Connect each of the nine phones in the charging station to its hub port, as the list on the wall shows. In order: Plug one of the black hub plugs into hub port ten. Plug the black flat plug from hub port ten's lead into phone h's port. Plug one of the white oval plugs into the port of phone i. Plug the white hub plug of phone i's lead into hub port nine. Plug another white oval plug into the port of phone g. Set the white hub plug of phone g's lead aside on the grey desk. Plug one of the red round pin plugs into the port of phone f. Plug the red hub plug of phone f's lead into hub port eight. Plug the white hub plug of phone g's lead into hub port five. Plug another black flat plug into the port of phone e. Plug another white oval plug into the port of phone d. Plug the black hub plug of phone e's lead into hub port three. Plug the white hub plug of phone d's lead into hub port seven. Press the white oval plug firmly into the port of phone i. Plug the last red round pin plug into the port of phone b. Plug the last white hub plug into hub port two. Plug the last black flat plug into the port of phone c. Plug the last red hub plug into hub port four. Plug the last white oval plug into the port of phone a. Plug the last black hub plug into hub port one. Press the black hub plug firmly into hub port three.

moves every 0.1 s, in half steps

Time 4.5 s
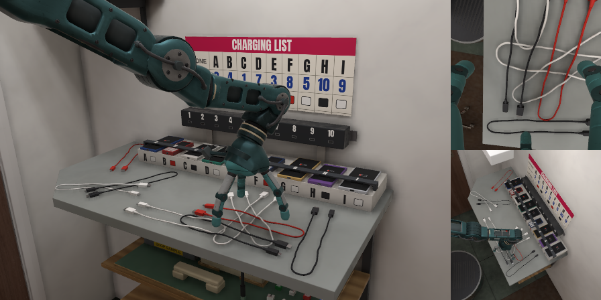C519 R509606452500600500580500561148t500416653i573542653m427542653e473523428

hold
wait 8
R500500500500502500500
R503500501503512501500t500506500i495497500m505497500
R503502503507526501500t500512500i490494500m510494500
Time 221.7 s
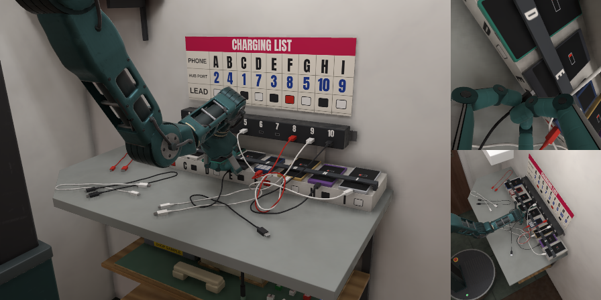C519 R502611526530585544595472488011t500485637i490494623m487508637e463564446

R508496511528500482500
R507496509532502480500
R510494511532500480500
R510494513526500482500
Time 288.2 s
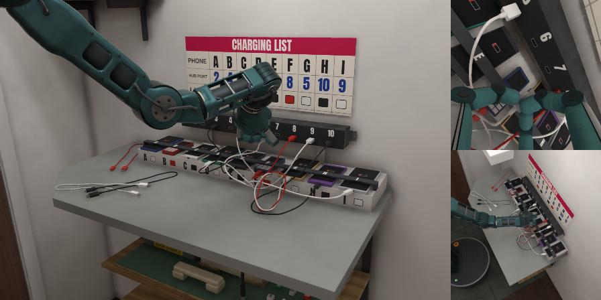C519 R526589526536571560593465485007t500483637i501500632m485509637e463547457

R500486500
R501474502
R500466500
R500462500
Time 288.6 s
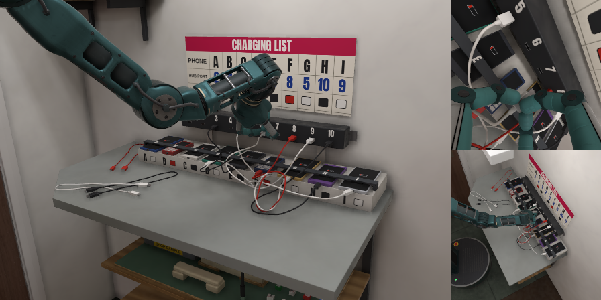C519 R526584526536571560593465485007t500483637i501500632m485509637e464547458

R500464500
R500478500
R500492500
hold
hold
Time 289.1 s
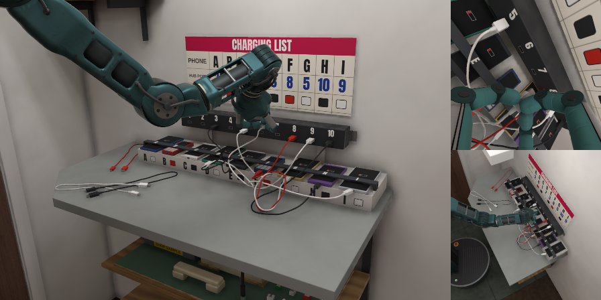C519 R526579526536571560593465485007t500483637i501500632m485509637e464546458

hold
Ri501501502
R500498500e503508501
Re503514503
Re505518502
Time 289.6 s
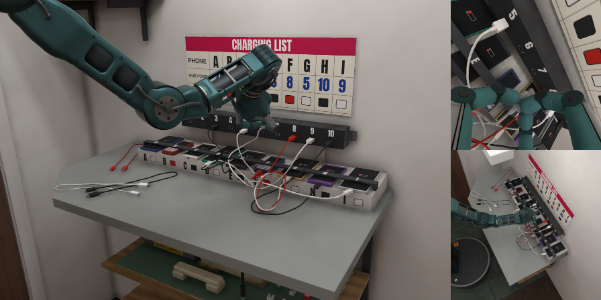C519 R526579526536571560593465485007t500483637i501500632m485509637e465548458

Re506522504
Re508526503
Re509528505
Re509528505
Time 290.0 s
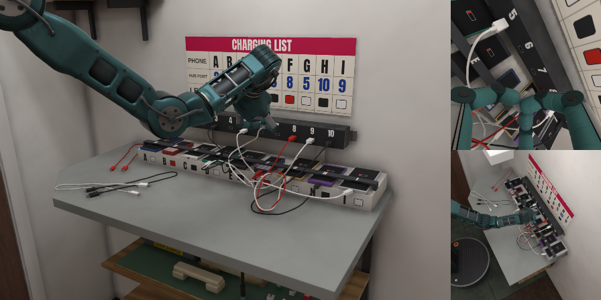C519 R526579526536571560593465485007t500483637i501500632m485509637e466553459

Ri502501503e509526505
Re509524505
Re509522505
R501500502e506516504
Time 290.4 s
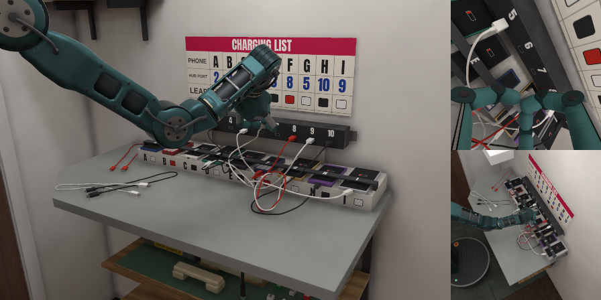C519 R526579526537571560593465485007t500483637i501501632m485509637e468559460

R501502502e503512503
hold
hold
hold
hold
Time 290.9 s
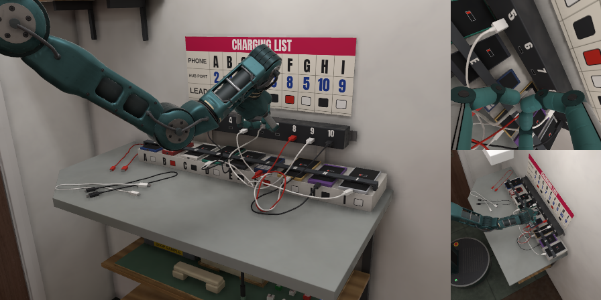C519 R526579526536571560593465485007t500483637i502501633m485509637e469560460

hold
hold
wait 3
R501500502499506503500
R502502504498514505500
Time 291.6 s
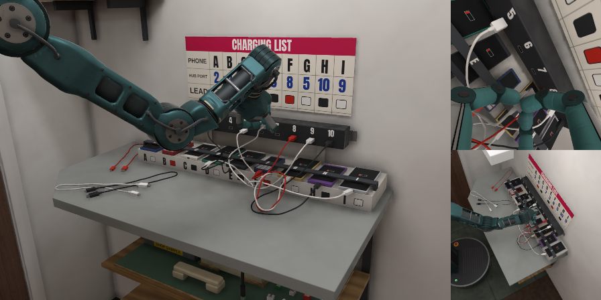C519 R526579526537572558593467482007t500483637i502501633m485509637e469560460

R506516515497524508500
R511530526493526510500
R513532525495510502500
R514522518498488490500t500509494i499500501m511493491
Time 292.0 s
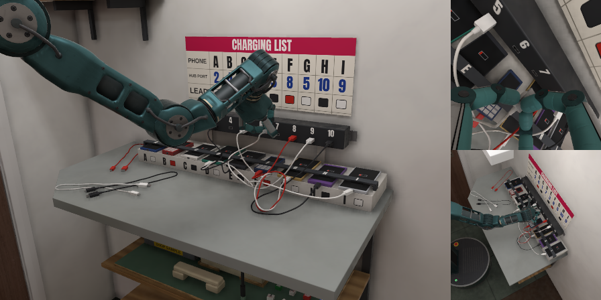C519 R529585530541575552591468473007t500483637i502501633m485509637e468559464

R513514514506478489500t500508494i500501501m510494491
R513508514512478493500
R513506514509486496500
R512506517504494498500i500501502
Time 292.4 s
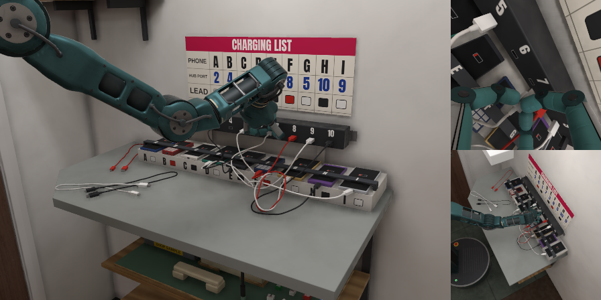C519 R531587534538570561592465483008t500483637i502501633m485509637e470556464

R506514515
R503520507
R500522500
R498522496
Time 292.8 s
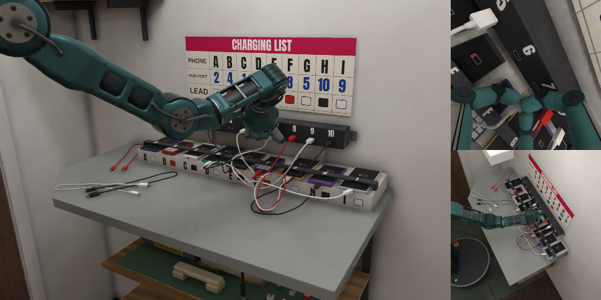C519 R532591535537570561592465484008t500483637i502501633m485509637e471555464

R499514498
hold
R500500500
R500500500
hold
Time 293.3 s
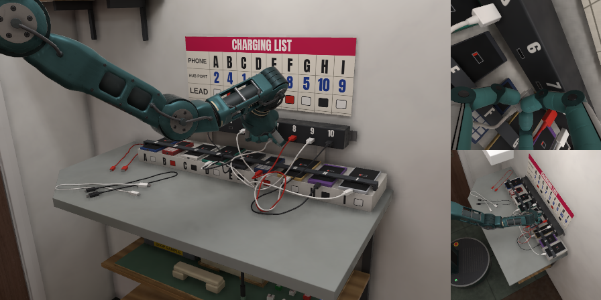C519 R532592535537570561592465484008t500483637i502501633m485509637e470556464

R502494505497498499500
R505490511496496500500
R506492513497496499500
R506498508
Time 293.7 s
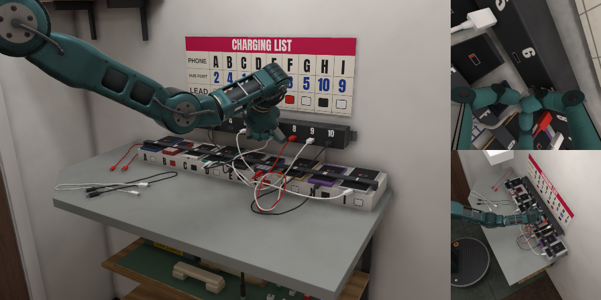C519 R533591537536571561592464486008t500483637i502501633m485509637e472553466

R504498505
hold
hold
R500502500
R501502502
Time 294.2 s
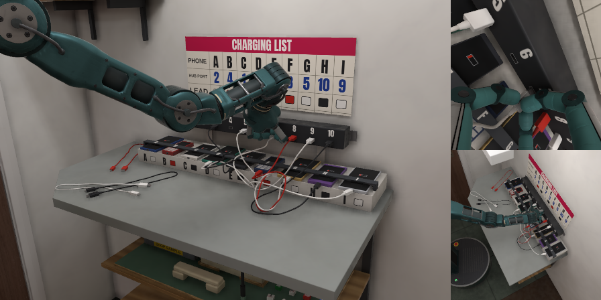C519 R533591537536571561592464486008t500483637i502501633m485509637e472552466

R502500505
R502498505
R502500504
R502498504507500495500
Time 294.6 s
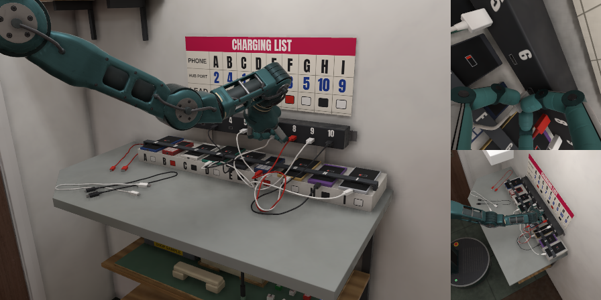C519 R534591538536571561592464486008t500483637i502501633m485509636e473551467

R502496504515500489500i499500500m511493492
R502496504518500487500t500509493i497500498m512492490
R502496504519500489500t500510493i496499497m513491490
R502498504512500493500i495497494
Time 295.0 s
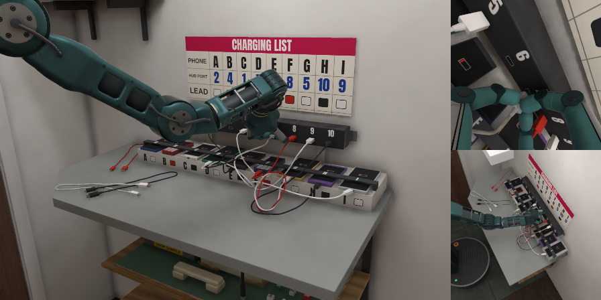C519 R534590538541560568589459482007t500483637i501500632m485509636e469558463

Rm513492490
Ri496498496m513492490
Ri498499500
Rt500512491i497499499m516490488
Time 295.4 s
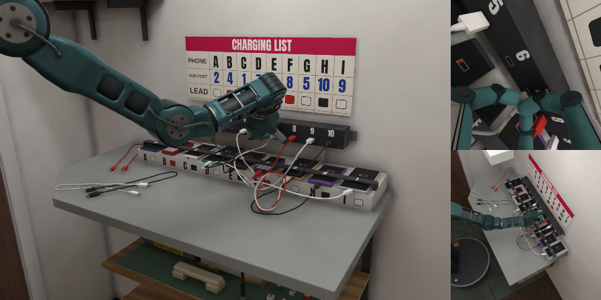C519 R534590538542559569589458481007t500483637i499499629m485509636e469559463

Rt500516488i493496495m520488483
R502498505m520487482
R503498507t500516487m521487481
R504496509i495497497m521487481
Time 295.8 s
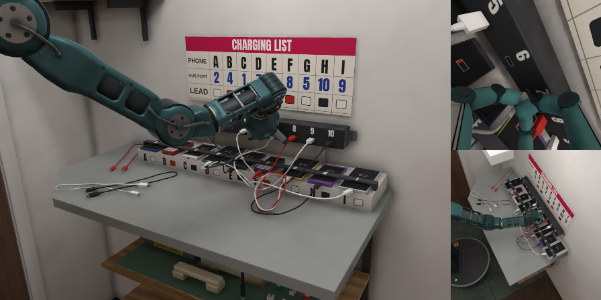C519 R534590539542559569589458481010t500483637i495497627m485509636e469558463

R505496511i499500502m521487481
R506494513t500517486m521486481
R506496515t500516487i498499498m520487482
R509496516
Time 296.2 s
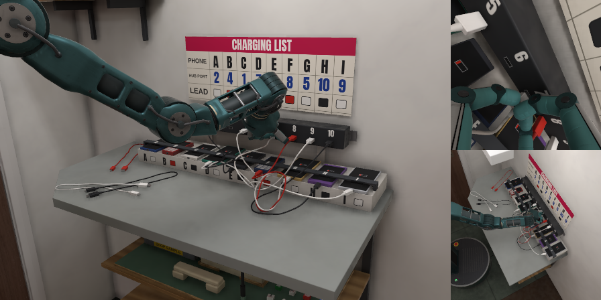C519 R534590539542559569589459481011t500483637i493496626m485509636e470557464

R510496517
R511496519
Ri500500502m520487482
Ri501501503m520487482
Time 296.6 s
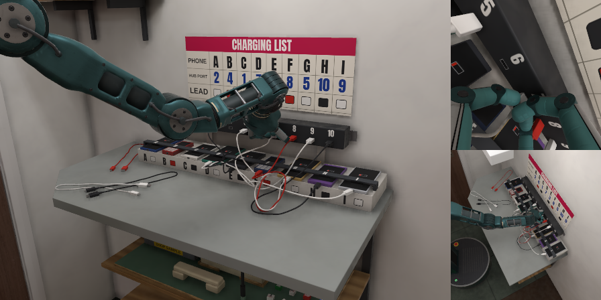C519 R535590540542559569589459481013t500483636i492495624m485509636e470556464

Rm520487482
Rm520487482
Rt500513491m516489487
R502498505504500498500t500504497i500500501m506496496
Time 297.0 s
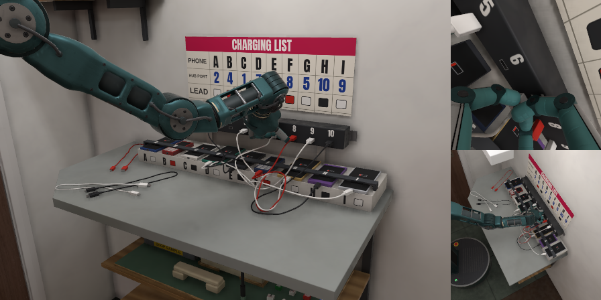C519 R535590540542559569589459481013t500483636i492495624m485509636e470556464

R501500502505500498500t500499500i501500500m500500501
R500500500505500496500t500498500i501501500m499501500
R500502500505500496500t500498500i502501500m498501500
R498502496t500497500i503502501m497502500
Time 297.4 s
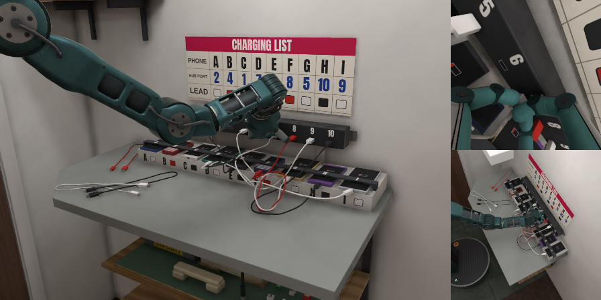C519 R535590541543556571588457480014t500481636i492496624m484509636e469558463

R497500493504500498500t500495500i509505504m495503500
R493500490t500498500i516510508m496502500
R493502488t500501500i519511509m499501500
R492500486i515509508m501499500
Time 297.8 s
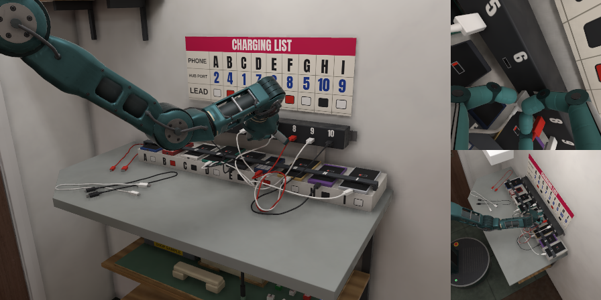C519 R534590539544554572588457479018t500479636i506504631m480511636e468561461

R492500486i510506505m503498500
R494500492t500501500i505503503
hold
hold
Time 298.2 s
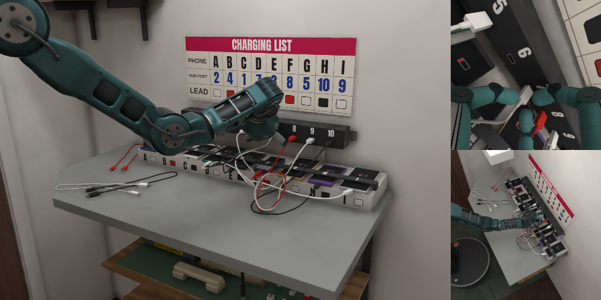C519 R533590537544554572588457479021t500481636i516509636m483510636e466563460

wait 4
R499500503
hold
hold
hold
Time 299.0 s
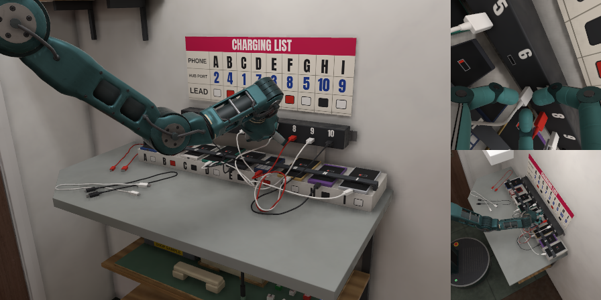C519 R533590537544554572588457479021t500481636i516509636m483510636e466562460

R498492496
R496482491
R493472488
R492466486501500502500
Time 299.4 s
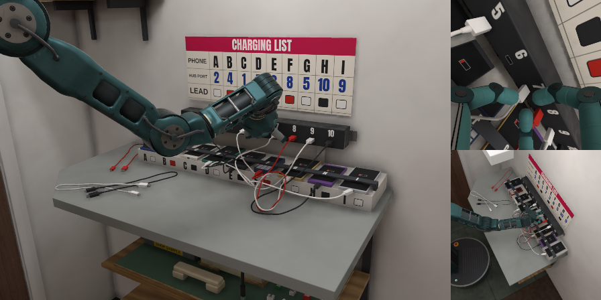C519 R532587536544554572588457479021t500481636i516509636m483510636e466563460

R501472482503510507500
R511482480506522515500
R520484471510534522500
R525482463515544528500
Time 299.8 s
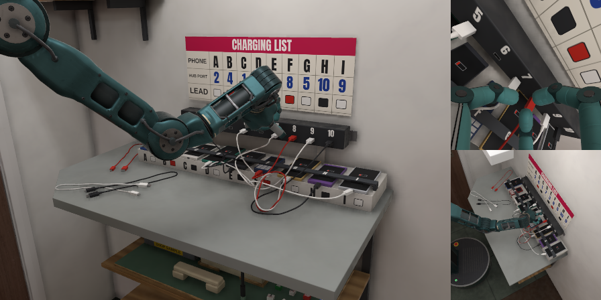C519 R534582531549556567587467464021t500481636i516509636m483510636e466565457

R528484459519550533500
R531486456520554535500
R532490458522554536500
R532496458524554535500
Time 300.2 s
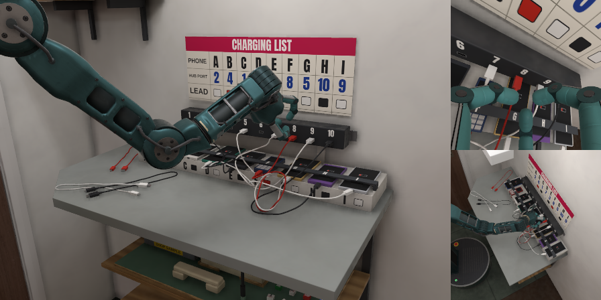C519 R541579521557561554571496430021t500481636i516509636m483510636e464568453

R533498457524552535500
R533498455524552535500
R534498454524552535500
R534500454524552535500
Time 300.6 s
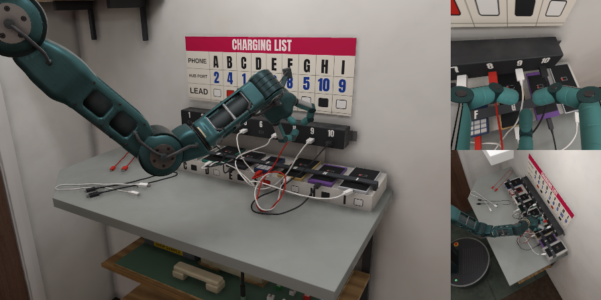C519 R548578511559568543535526410021t500481636i516509636m483510636e463570449

R534500452526552534500
R534500452529552535500
R536502449529552535500
R537502446528552534500
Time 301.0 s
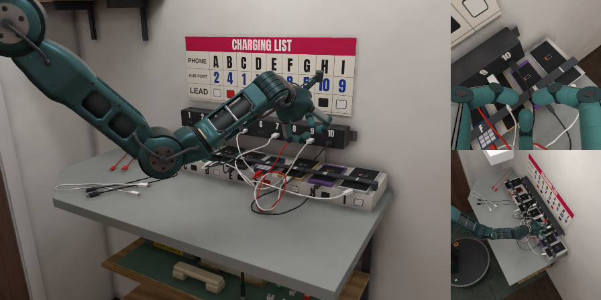C519 R556579500554576536489548413021t500481636i516509636m483510636e464570446

R541504440527552532500
R543506435529550531500
R542506436527546527500
R535508441523538523500
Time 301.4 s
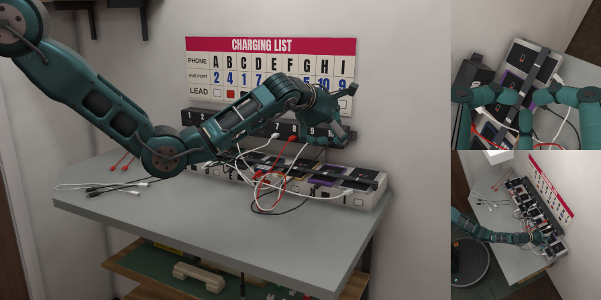C519 R565580487549581533448557436021t500481636i516509636m483510636e468568442

R527506453518530516500
R519504468512520512500
R509502485507510506500
R502502495
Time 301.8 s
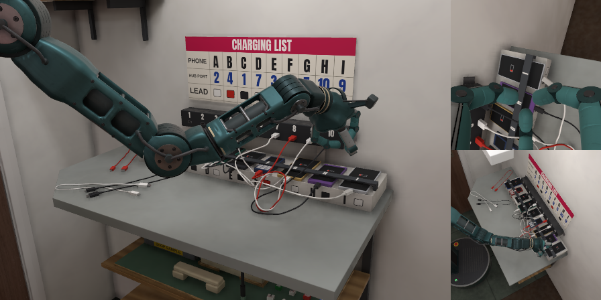C519 R569581479546582534434558452021t500481636i516509636m483510636e470566440

hold
hold
R500504500
R500516500e500516500
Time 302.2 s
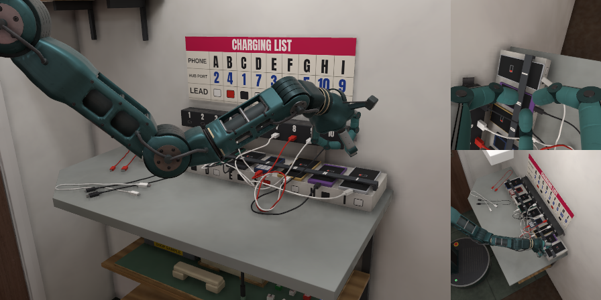C519 R569582479547582534434558452021t500481636i516509636m483510636e469567440

R500532500e500534500
R500546500e498544501
R500552500e496544502
R500548500e498542501
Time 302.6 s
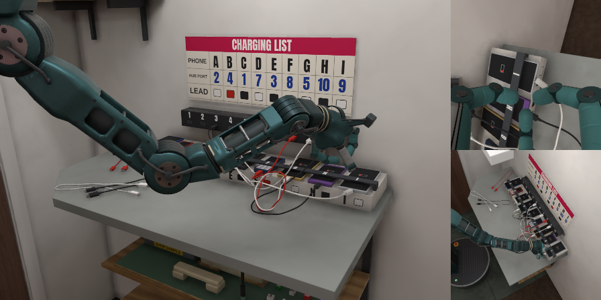C519 R569591479546582534434558452021t500481636i516509636m483510636e469575440

R500540500e500540500
R500536500e501540502
R500540500e501542502
R500536500e501542502
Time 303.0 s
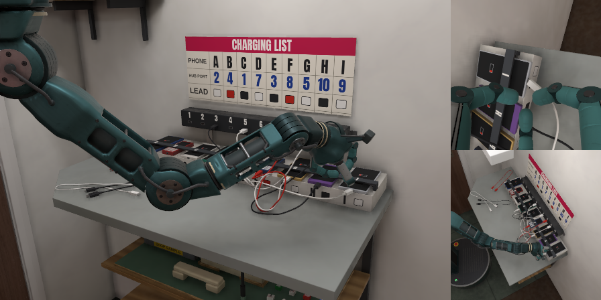C519 R569600479547582534434558452021t500481636i516509636m483510636e469584440

R500526500e503536501
hold
hold
hold
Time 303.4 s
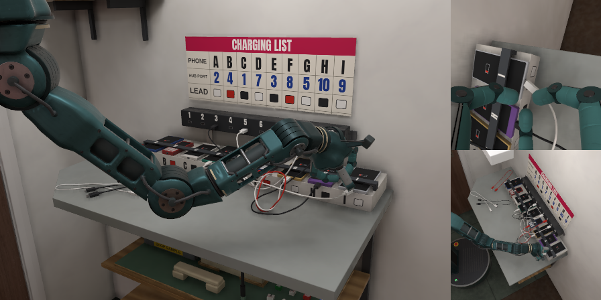C519 R569603479547582534434558452021t500481636i516509636m483510636e469589440

hold
hold
R508516503498500501500
R516530506
R517532508
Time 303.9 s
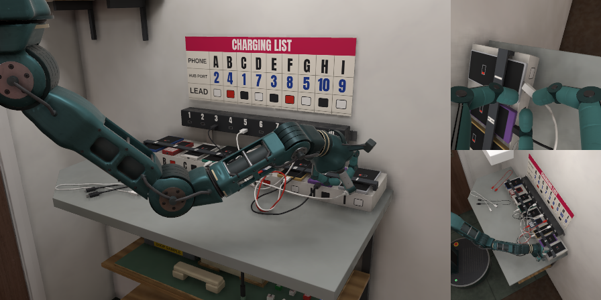C519 R571606480546582534434557451021t500481636i516509636m483510636e470588440

R514528507
R509520505
R503516503
hold
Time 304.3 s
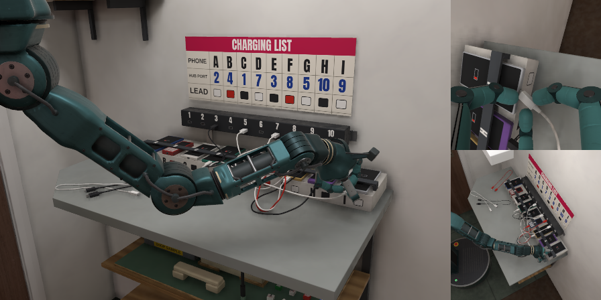C519 R573611481546582533434557451021t500481636i516509636m483510636e471587441

R499504503
hold
R500502500t500505500i496498500m504498500
hold
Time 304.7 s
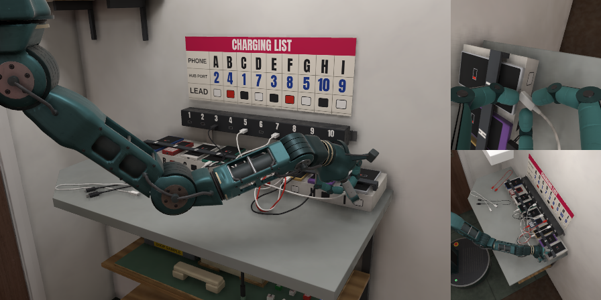C519 R573612481546582534434557451018t500483636i515508636m485509636e471587441

Rt500505500m504498500
Rt500504500i496498500m504498500
Rt500504500i500500501m499500500
Rt500504500
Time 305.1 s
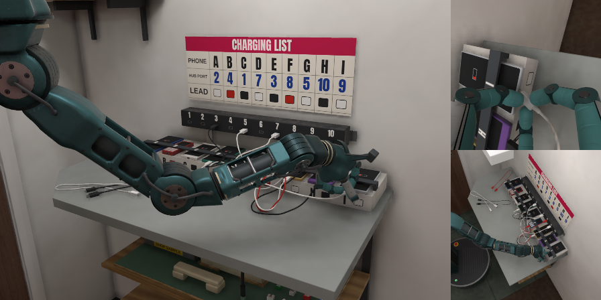C519 R573612481546582534434557451012t500488636i513507637m486508637e471587441

Rt500504500i500500499m500500499
Rt500504500
Rt500499500i499499499
Rt500502498i494497497m505497497
hold
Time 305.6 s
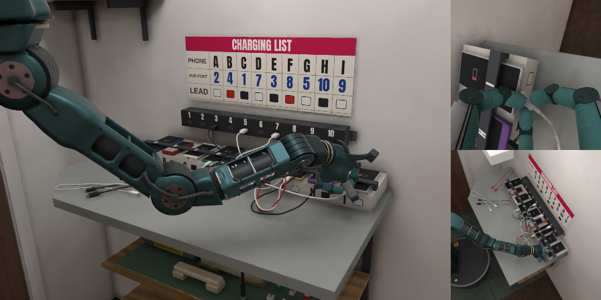C519 R573612481546582533434557451010t500491636i513507636m486508636e471587441

Rt500503498i494497497m505497497
Ri494496496m506496496
Rt500502498i493496495m507496495
Ri492495495m508496495
Rt500502498i491495494m508495494
Rt500502499m509495494
Ri490494493m510494493
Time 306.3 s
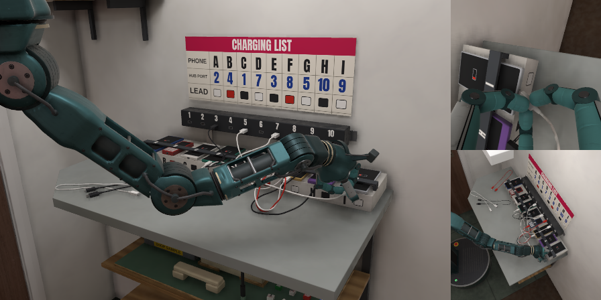C519 R573612481546582533434557451007t500495632i513507637m486508637e471587441

R500500500
Rt500501499i489494492m511494492
Rt500502499i488493491m512493491
hold
Ri487493491
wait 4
R502500499
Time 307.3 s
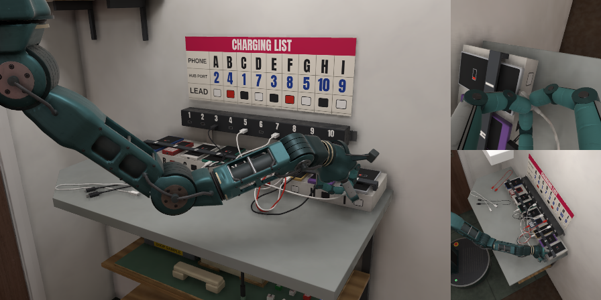C519 R573612481546582533434557451005t500498631i512507637m486508637e471587441

hold
R500500500
hold
Ri487493490m513492490
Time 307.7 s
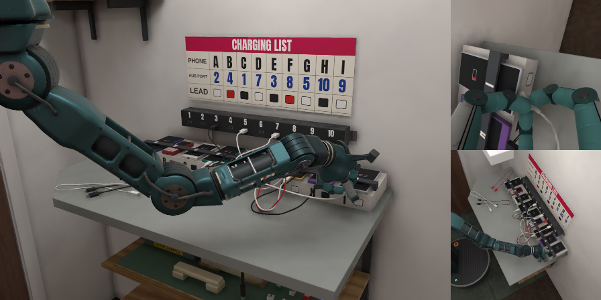C519 R573612481546582534434557451005t500498631i512507637m486508637e471587441

R502502499500496500500t500502498i485491488m515491488
R503502497500490500500
R503502497500482500500t500502498i484491487
R505502496500476500500
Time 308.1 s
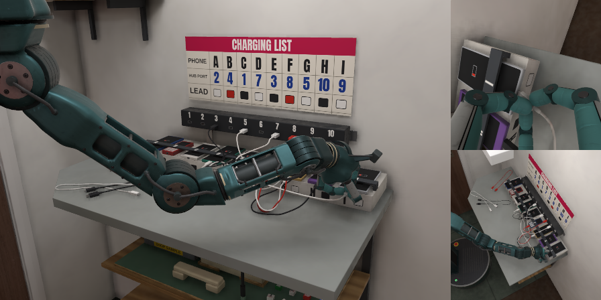C519 R573612480543582538439557445004t500499630i512507637m486508637e473585439

R505500496500470500500m516491488
R507500495500468500500t500501500
R505500498500472500500
R505498498500478500500i485491488m515491488
